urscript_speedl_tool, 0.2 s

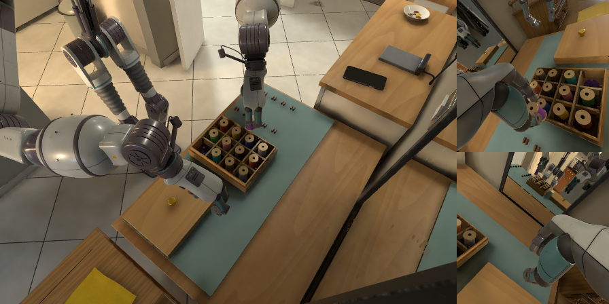R -65 717 290, -1 100 1, 89 1 -46, 42, tips 21 27 153, 30 89 154, 6 89 154. L 65 757 600, 0 100 1, -13 -1 99, 23, tips 22 -34 153, 30 -78 155, 6 -79 154. Camera 899, -1 85 52, 100 1 0

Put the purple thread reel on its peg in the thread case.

speedl(in_tool([0.000, 0.000, 0.000, 0.00, 0.00, 0.00]), a=5) # right
rq_move(164) # right
set_thumb([0.000, 0.000, 0.000]) # right
set_index([0.000, 0.000, 0.000]) # right
set_middle([0.000, 0.000, 0.000]) # right
speedl(in_tool([0.224, -0.048, 0.002, 0.00, 0.00, 0.02]), a=5) # left
rq_move(236) # left
set_thumb([0.000, 0.000, 0.000]) # left
set_index([0.000, 0.000, 0.000]) # left
set_middle([0.000, 0.000, 0.000]) # left
